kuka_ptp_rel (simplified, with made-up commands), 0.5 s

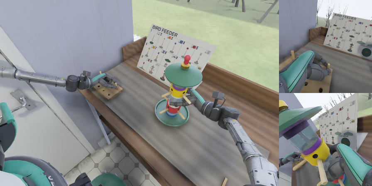R joints 94 21 -129 52 25 53 144, 583 -2 1073, -45 80 -39, 87 49 0, 48, tips 17 12 124, 24 74 125, 6 77 125, -10 42 58, -22 41 52. L joints 117 88 -148 118 -11 -21 155, 488 317 1003, 47 -59 -66, -82 -56 -9, 0, tips 20 -41 124, 19 -64 127, 6 -43 74, -10 -40 66, -21 -39 60. Torso joints 363. Base. Camera 200 -159 1538, 48 47 -74, 69 -73 -1

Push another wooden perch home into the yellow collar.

R: PTP_REL {A1 1.94, A2 9.24, A3 1.80, A4 13.95, A5 2.92, A6 -14.47, A7 -3.60}
R: GRIP(74.7)
R: SET_thumb({thumb_x -1.0, thumb_y -13.1, thumb_z 0.1})
R: SET_index({index_x 0.3, index_y 20.1, index_z 0.1})
R: SET_middle({middle_x 0.1, middle_y 17.8, middle_z 0.3})
R: SET_ring({ring_x 0.0, ring_y 0.0, ring_z 1.9})
R: SET_little({little_x -0.7, little_y 0.0, little_z 2.8})
L: PTP_REL {A1 2.12, A2 0.91, A3 0.32, A4 0.24, A5 7.38, A6 0.92, A7 -11.83}
L: GRIP(6.6)
L: SET_thumb({thumb_x -2.9, thumb_y 8.8, thumb_z 1.3})
L: SET_index({index_x -3.0, index_y 0.0, index_z -0.8})
